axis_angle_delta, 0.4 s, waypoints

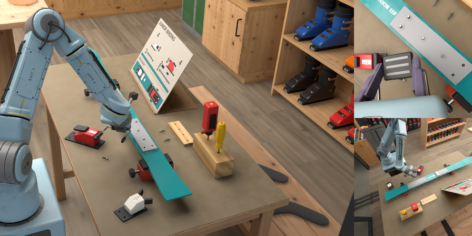R 487 206 126, 38 50 -78, 80 -60 0, 53. Base. Camera 38 -1106 1069, 37 75 -55, 91 -41 5

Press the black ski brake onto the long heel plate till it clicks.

position: 2.6 3.3 0.7; rotation: 0.26 -0.12 0.96 28.3; gripper: 4.4
base: 0.0 0.0 0.0
